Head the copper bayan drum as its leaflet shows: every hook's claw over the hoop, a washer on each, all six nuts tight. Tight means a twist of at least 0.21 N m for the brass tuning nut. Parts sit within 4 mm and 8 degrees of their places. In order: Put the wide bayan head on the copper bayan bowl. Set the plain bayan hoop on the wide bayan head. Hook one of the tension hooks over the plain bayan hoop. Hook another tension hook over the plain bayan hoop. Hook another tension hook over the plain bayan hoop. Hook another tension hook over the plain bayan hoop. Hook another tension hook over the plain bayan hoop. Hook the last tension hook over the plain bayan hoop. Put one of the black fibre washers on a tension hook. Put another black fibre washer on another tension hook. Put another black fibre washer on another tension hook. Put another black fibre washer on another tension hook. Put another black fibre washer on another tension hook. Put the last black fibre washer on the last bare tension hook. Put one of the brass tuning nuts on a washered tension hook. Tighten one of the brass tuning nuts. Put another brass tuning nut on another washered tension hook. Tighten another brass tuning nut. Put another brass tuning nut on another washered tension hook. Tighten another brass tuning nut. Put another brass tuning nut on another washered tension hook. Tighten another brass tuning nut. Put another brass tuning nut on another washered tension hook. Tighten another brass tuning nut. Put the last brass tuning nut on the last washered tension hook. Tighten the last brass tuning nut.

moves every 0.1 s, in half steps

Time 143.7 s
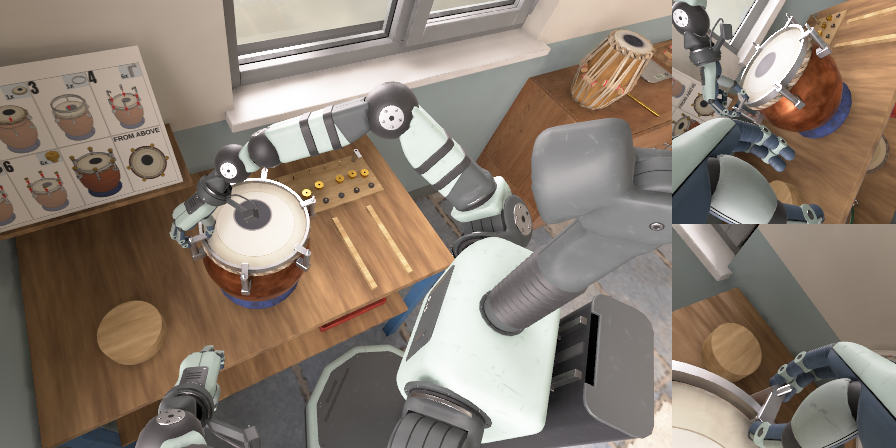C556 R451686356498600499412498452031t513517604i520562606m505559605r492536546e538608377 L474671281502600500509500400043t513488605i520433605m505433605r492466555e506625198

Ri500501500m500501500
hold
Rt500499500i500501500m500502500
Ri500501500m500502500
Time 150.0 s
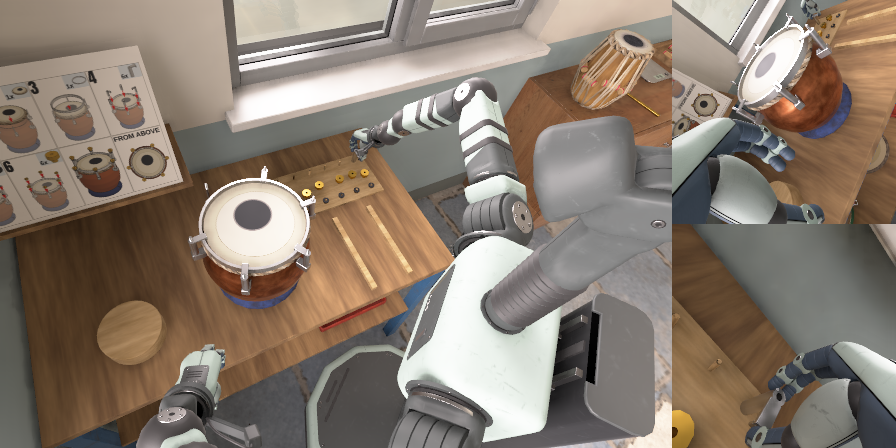C556 R550738475500600500453500589033t513514604i520559606m505560605r492533555e595634423 L474671282502600500509500400043t513488605i520433605m505433605r492466555e506625198

R501480498t501514498m500496499
R501464498i499493499m500494499
R501450498i499494499m500493498r500500498
R501442496r500500498
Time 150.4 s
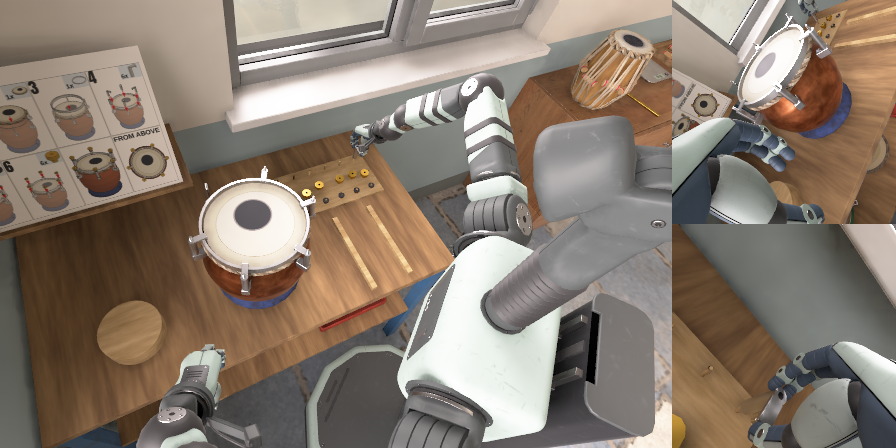C556 R550732474500600500454499589030t513516604i520558606m505560606r492534552e597630422 L474671282502600500509500400043t513488605i520433605m505433605r492466555e506625198

R494440491500498500500r500500498
R483444484
R470446471499494498500r500500498
R456444458499492498500
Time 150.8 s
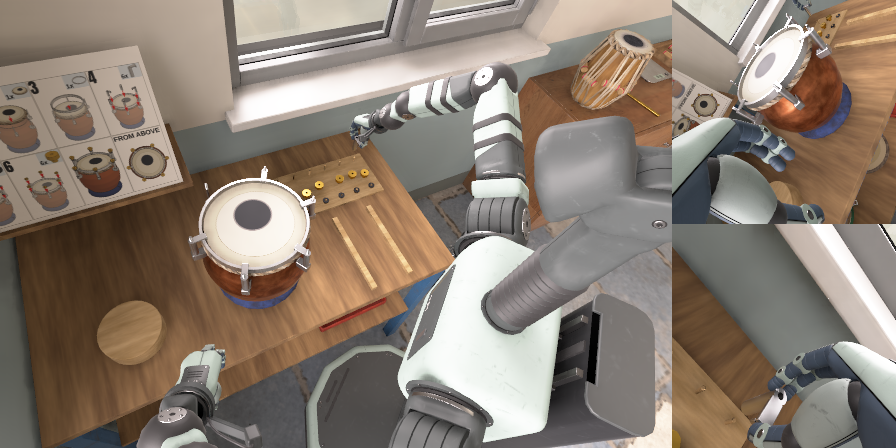C556 R546720471500600500451500587030t513516604i520558605m505560605r492534550e599621419 L474671282502600500509500400043t513488605i520433605m505433605r492466555e506625198

R440436443500490500500e483458484
R429428434500488500500r500501499
R424422429500486500500
R421420426500484500500
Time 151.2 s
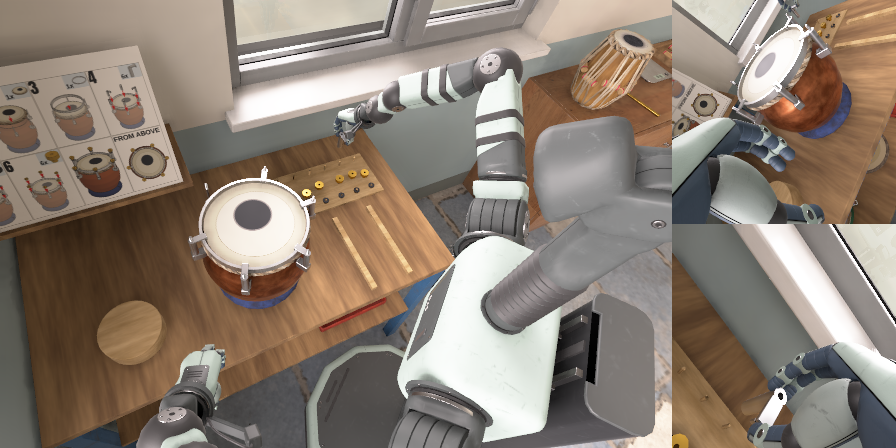C556 R531705458500600500444500583030t513516604i520557605m505560605r492534548e594610415 L474671282502600500509500400043t513488605i520433605m505433605r492466555e506625198

R418420424500484500500r500501499
R419420426500486500500
R419420426500486500500
R421420426500486500500
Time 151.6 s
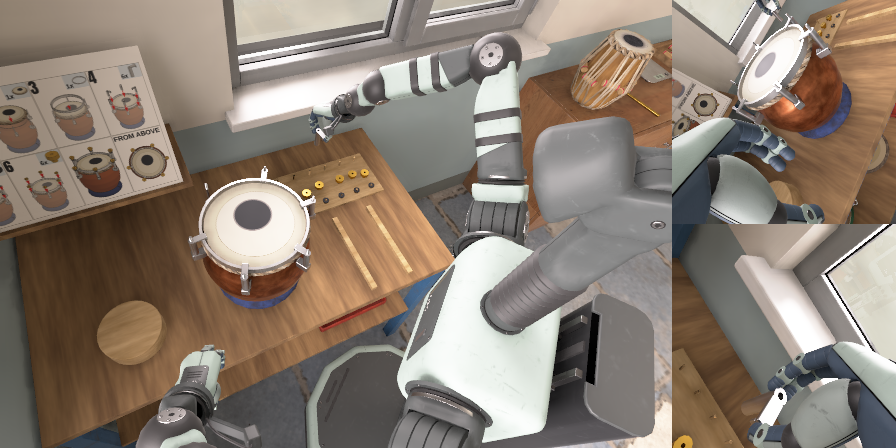C556 R513688442500600500435499576030t513516604i520557605m505560605r492535548e585599406 L474671281502600500509500400043t513488605i520433605m505433605r492466555e506625198

R421420426500484500500r499501499
R418420424498484501500
R418424424498486501500
R414430423500486500500
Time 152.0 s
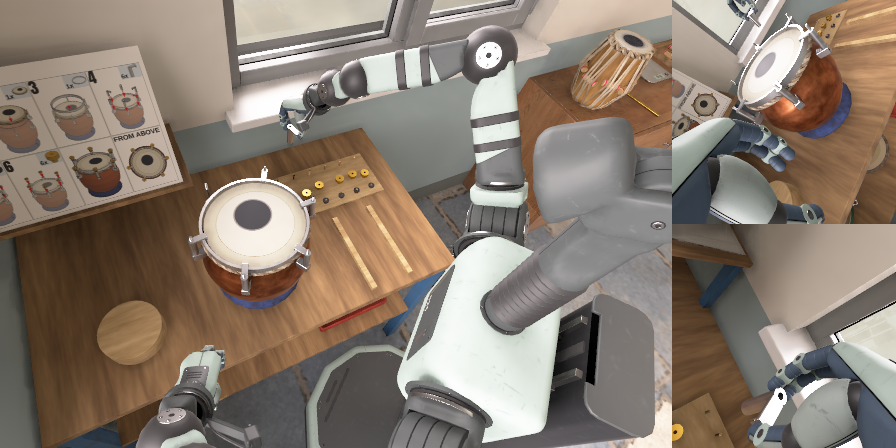C556 R495671425500600500427500568030t513516604i520557605m505560605r491536547e575591394 L474671281502600500509500400043t513488605i520433605m505433605r492466555e506625198

R411442420500484500500
R408454416500484500500
R408472414500484500500
R410488418501486502500
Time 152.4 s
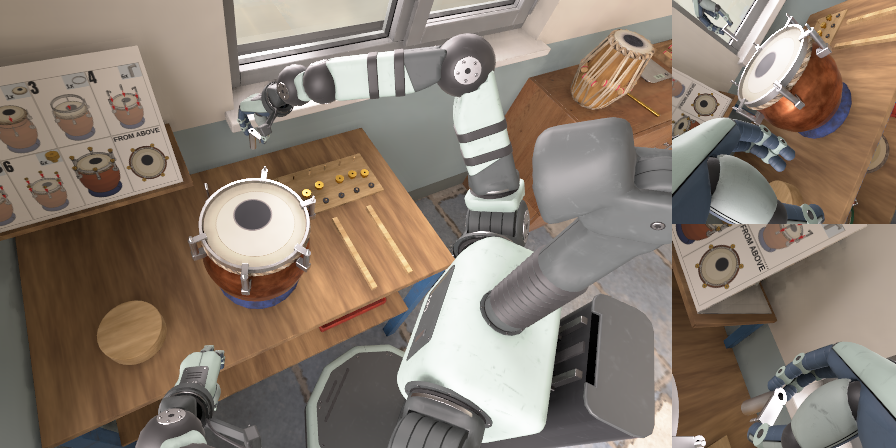C556 R474661407500600500419500559030t513516604i520557605m505560605r491536547e561589382 L474671281502600500509500400043t513488605i520433605m505433605r492466555e506625198

R417498427501488502500
R430506438498490501500
R443510449498490501500
R456512460501492502500
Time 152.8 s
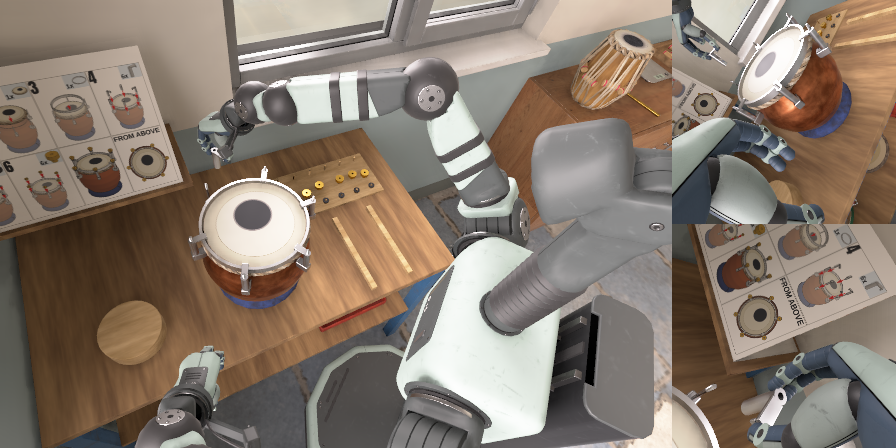C556 R458662393500600500415501552030t513516604i520557605m505560605r491536547e548595373 L474671281502600500509500400043t513488605i520433605m505433605r492466555e506625198

R473516474501496502500
R486520485
R497514495
R502504501
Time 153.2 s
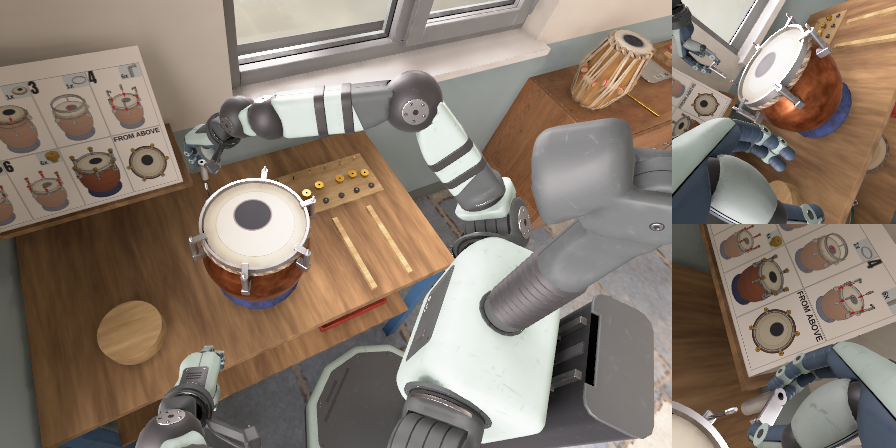C556 R453666388500600500414500550030t513516604i520557605m505560605r491536547e544598371 L474671281502600500509500400043t513488605i520433605m505433605r492466555e506625198

hold
hold
hold
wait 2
R505500505
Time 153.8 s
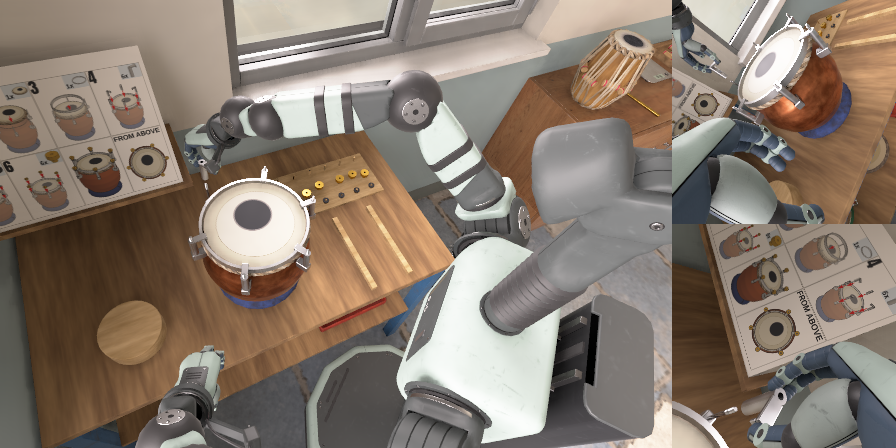C556 R453666388500600500414500550030t513516604i520557605m505560605r491536547e544598371 L474671281502600500509500400043t513488605i520433605m505433605r492466555e506625198

hold
Rt499512498
hold
hold
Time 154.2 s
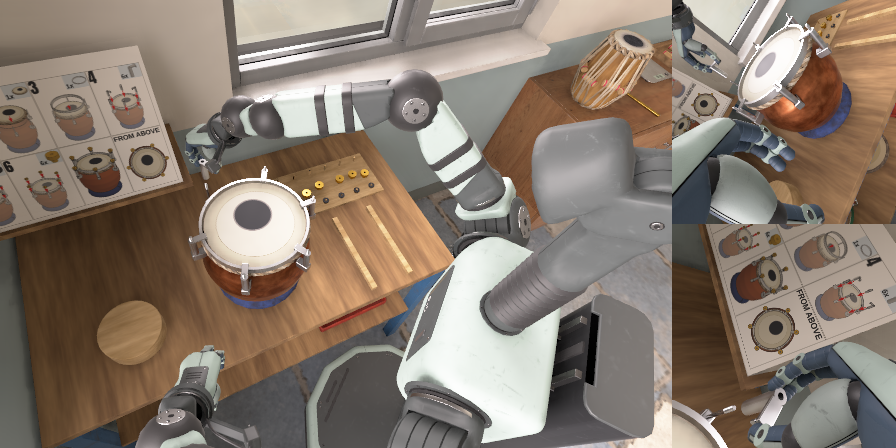C556 R453666389500600500414500550030t512516604i520557605m505560605r491536547e544598371 L474671281502600500509500400043t513488605i520433605m505433605r492466555e506625198

R504498499
R505500495
R504502491
R504504491
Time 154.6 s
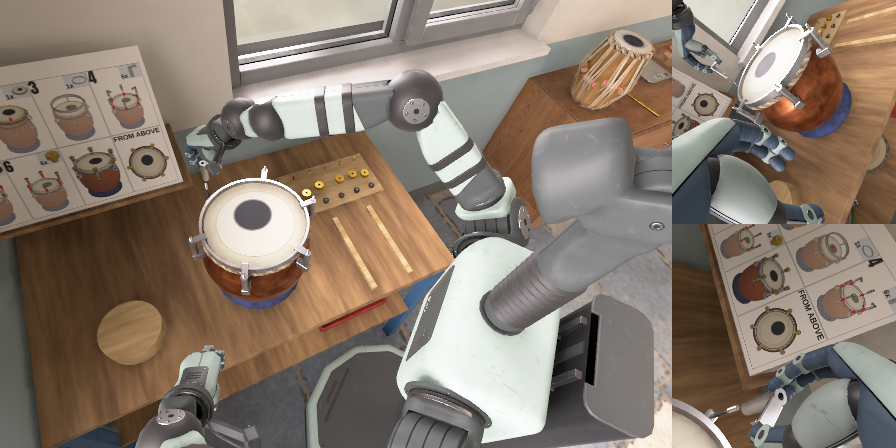C556 R453666388500600500414500550030t512516604i520557605m505560605r491536547e544598371 L474671281502600500509500400043t513488605i520433605m505433605r492466555e506625198

R504506491
R504506493t502512498e496508507
R503506497e496510509
R503506503e495508503
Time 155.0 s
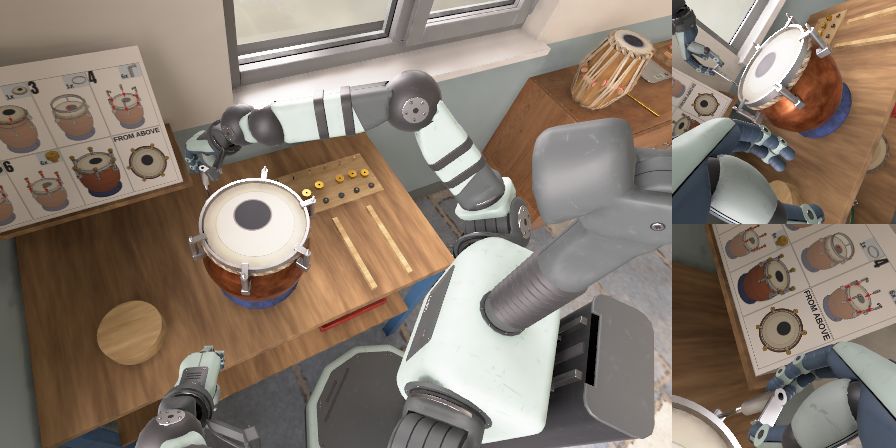C556 R453668386500600500414500551030t512516604i520557605m505560605r491536547e544599372 L474671281502600500509500400043t513488605i520433605m505433605r492466555e506625198

R501504504
R501504504501498502500
hold
R503502503
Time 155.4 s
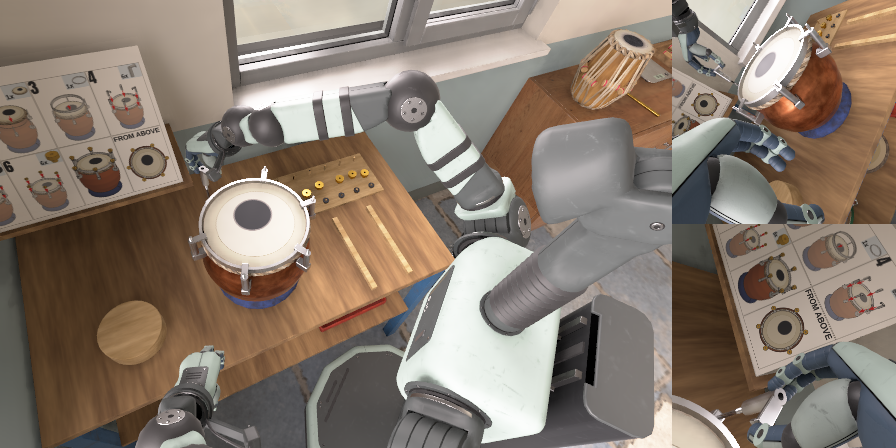C556 R453669387499600500413499550030t513516604i520557605m505560605r491536547e543599372 L474671281502600500509500400043t513488605i520433605m505433605r492466555e506625198

R503502503
R503502503
R502504501
R502506501
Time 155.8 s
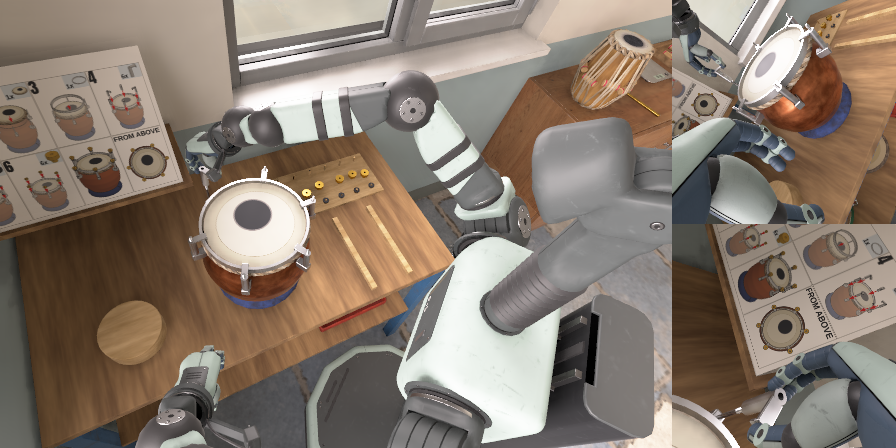C556 R453670387499600500413499550030t513516604i520557605m505560605r491536547e543600373 L474671281502600500509500400043t513488605i520433605m505433605r492466555e506625198

R504504501
hold
hold
R502510499
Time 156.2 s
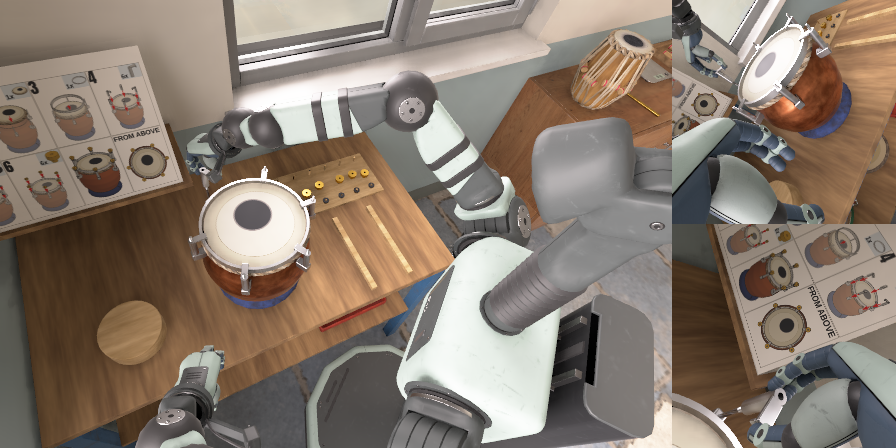C556 R453671387499600500413499550030t513516604i520557605m505560605r491536547e543600373 L474671281502600500509500400043t513488605i520433605m505433605r492467555e506625198

R502524501500496500500
R504538501500494500500
R505544503500494500500
R505544503500494500500
